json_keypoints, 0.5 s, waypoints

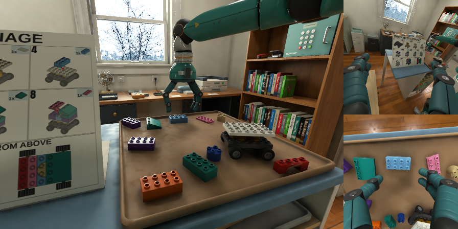R 518 -465 947, 1 0 -100, -47 -88 -1, 77, tips 0 -47 145, 12 46 147, -12 46 147. L 421 455 1199, 58 -79 -19, -76 -61 22, 126, tips 0 75 145, 12 -74 147, -12 -74 147. Base. Head -45 17. Camera 174 -66 1081, 67 -68 -29, -71 -70 0
{"right": {"points": [517.3, -465.7, 1066.9, 540.5, -422.5, 947.2, 495.3, -507.8, 946.6], "thumb": [0.0, -47.5, 145.4], "index": [11.5, 45.9, 146.8], "middle": [-11.5, 46.4, 146.7]}, "left": {"points": [351.7, 550.3, 1221.9, 365.9, 410.7, 1214.8, 476.9, 500.1, 1182.7], "thumb": [0.0, 75.2, 145.4], "index": [11.5, -74.1, 146.5], "middle": [-11.5, -74.1, 146.5]}, "base": [0.0, 0.0, 0.000], "head": [-0.791, 0.297]}

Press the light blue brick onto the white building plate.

{"right": {"points": [536.8, -468.8, 1061.4, 565.5, -427.8, 941.9, 511.3, -508.8, 940.9], "thumb": [0.0, -48.0, 146.2], "index": [11.5, 46.3, 146.8], "middle": [-11.5, 46.8, 146.7]}, "left": {"points": [351.8, 550.4, 1221.5, 365.9, 410.9, 1214.4, 476.9, 500.2, 1182.3]}}
